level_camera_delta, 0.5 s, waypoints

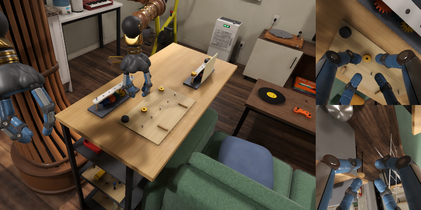R -271 454 398, 38 82 -43, 85 -49 -19, 49, tips 0 -35 179, 34 0 179, 0 34 179, -34 0 179. L -22 592 800, 15 97 -17, -74 23 64, 49, tips 0 34 179, 34 0 179, 0 -34 179, -34 0 179. Camera 703, 7 64 77, 99 -11 0

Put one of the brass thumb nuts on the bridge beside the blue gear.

R500500500500500500499i501500500m500500500r500500500 L531547482514467518499t500500500i500500500m500500500r499500500
